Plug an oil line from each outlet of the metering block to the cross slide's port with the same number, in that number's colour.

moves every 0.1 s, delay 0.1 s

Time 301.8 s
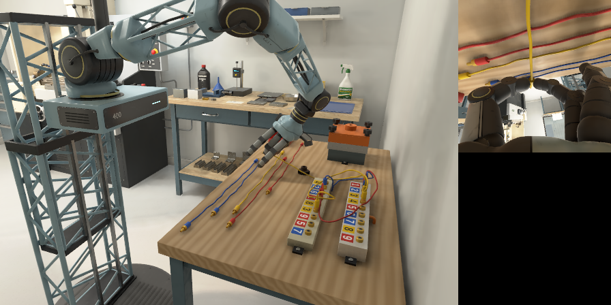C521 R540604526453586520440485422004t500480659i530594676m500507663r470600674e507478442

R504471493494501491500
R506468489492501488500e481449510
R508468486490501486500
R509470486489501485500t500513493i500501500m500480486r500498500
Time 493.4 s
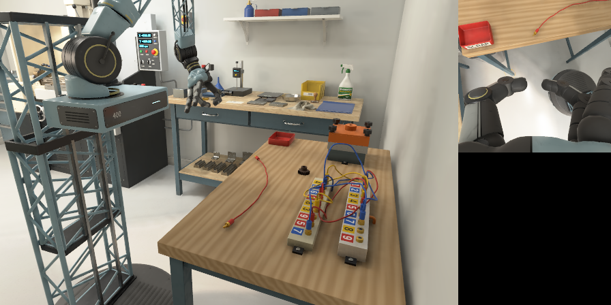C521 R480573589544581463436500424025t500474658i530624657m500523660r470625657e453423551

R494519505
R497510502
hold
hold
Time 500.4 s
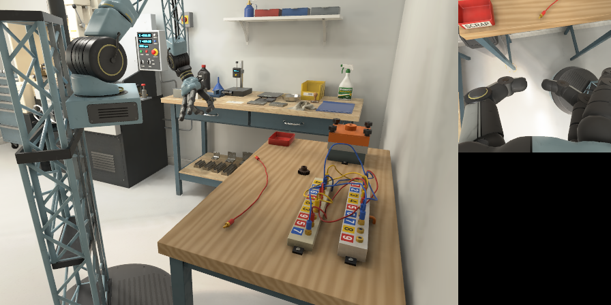C521 R473580596546582466441500419025t500474658i530624657m500523660r470625657e437420568

R517500484500505500500 B500500525
R517500484500505500500 B500500525
R517499484499505500500 B500500525
R518499484499505500500 B500500525
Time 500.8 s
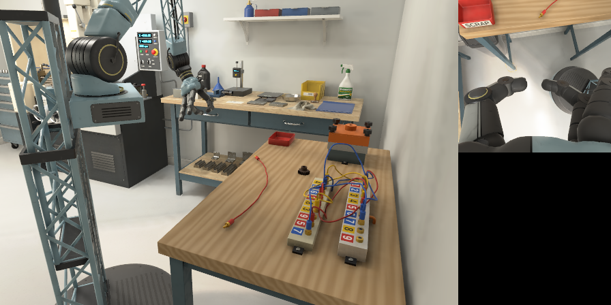C521 R473580596546582466441500420025t500474658i530624657m500523660r470625657e435420569

R518500485500505500500 B500500526
R517500484500505500500 B500500526
R517500484500504500500 B500500526
R518500484500505500500 B500500525
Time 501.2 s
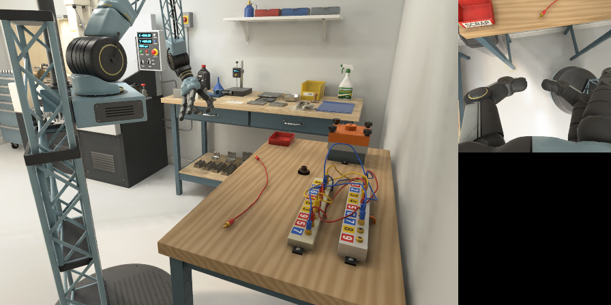C521 R472580597546582466441500419025t500474658i530624657m500523660r470625657e433419570

R518500484500505500500 B500500525
R518500484500505499500 B500500526
R517500484500505499500 B500500526
R517499484500505500500 B500500526
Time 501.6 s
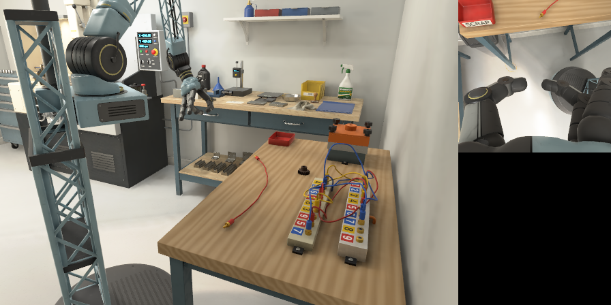C521 R472580597546582466441500419025t500474658i530624657m500523660r470625657e432419571

R518499484500505500500 B500500526
R518500484500505500500 B500500526
R518500485500505500500 B500500526
R518500485500505500500e506499496 B500500526
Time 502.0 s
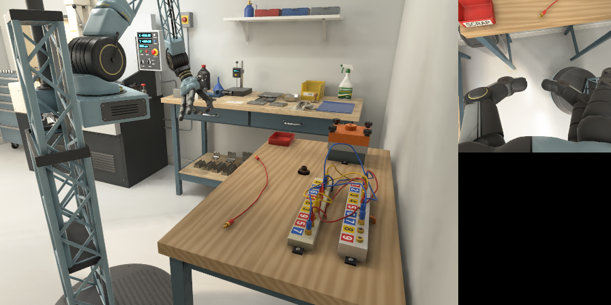C521 R472580597547582466441500419025t500474658i530624657m500523660r470625657e430419573

R518499484500505500500 B500500525
R518499484500505500500 B500500525
R518500484500505500500 B500500526
R518500484500505500500 B500500526
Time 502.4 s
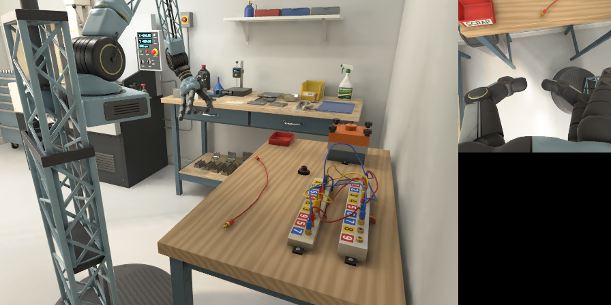C521 R472580597546582467441500419025t500474658i530624657m500523660r470625657e427418574

R517500485500505500500 B500500525
R518500484500505500500 B500500525
R518500484500505500500 B500500525
R518500484500505500500 B500500525
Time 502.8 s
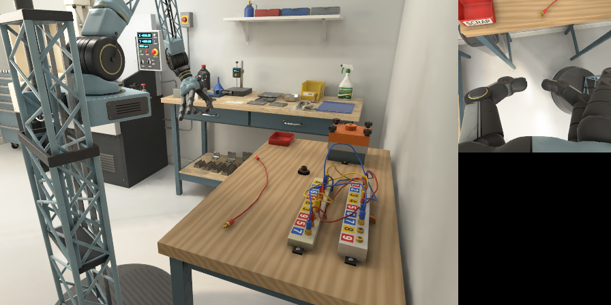C521 R472580597546582467442500419025t500474658i530624657m500523660r470625657e425418575

R517500484500505499500 B500500525
R517500484500505499500 B500500525
R517500485500505500500 B500500525
R517499485500505500500 B500500525
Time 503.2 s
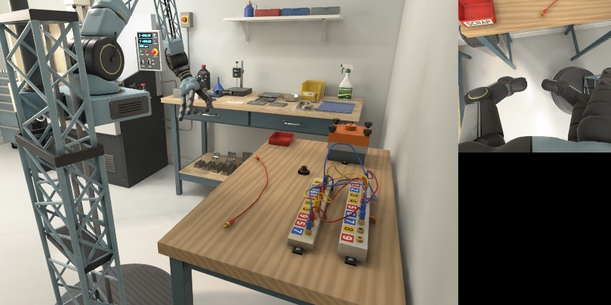C521 R471580597547582467442501419025t500474658i530624657m500523660r470625657e423418576

R518499485500505500500 B500500525
R517500485500504500500 B500500524
R517500485500504500500 B500500524
R517500485499505500500 B500500524
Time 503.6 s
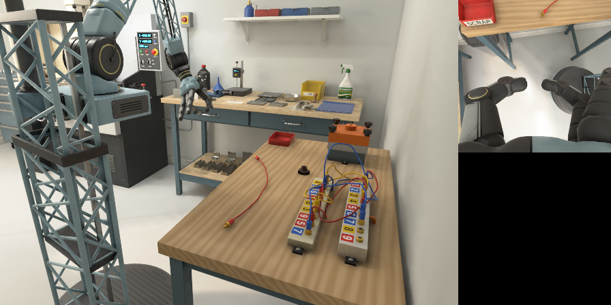C521 R471580598547582467442501419025t500474658i530624657m500523660r470625657e421418577

R517500485499505500500 B500500524
R517500485500505500500 B500500523
R517500485500505500500 B500500523
R516500486500504500500 B500500523
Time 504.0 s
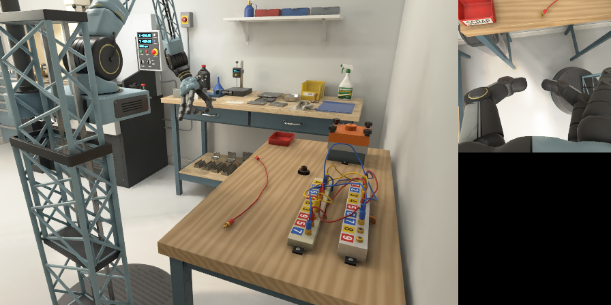C521 R471580598547582467442500419025t500474658i530624657m500523660r470625657e420418578

R516500486500504500500 B500500523
R516499486500504500500 B500500522
R516499486500505500500 B500500522
R516500487500505500500 B500500522
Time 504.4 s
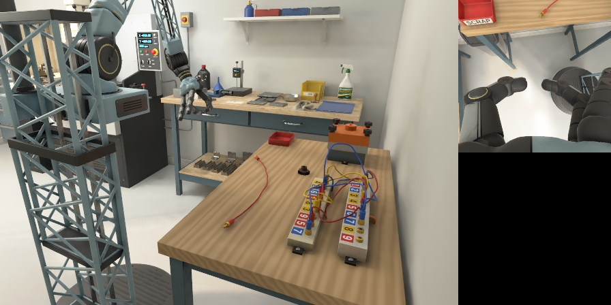C521 R471580597547582467442500419025t500474658i530624657m500523660r470625657e417418579

R515500487500504500500 B500500522
R515500486500504499500 B500500521
R515500486500504499500 B500500521
R515500487500504500500e506500499 B500500521
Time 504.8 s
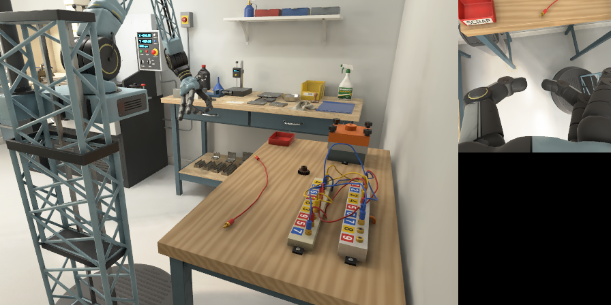C521 R471580597547582467442500419025t500474658i530624657m500523660r470625657e415418580

R515500488500504500500e506500498 B500500520
R514500488500504500500e507500498 B500500520
R514500487500504500500 B500500520
R514499488500504500500 B500500519
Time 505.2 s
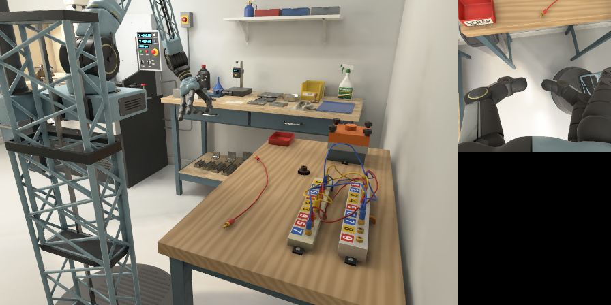C521 R471580598547582467442500419025t500474658i530624657m500523660r470625657e414418581

R514500488500504500500 B500500518
R514500488500504500500 B500500519
R514500488500504500500 B500500519
R513499489500504500500 B500500518
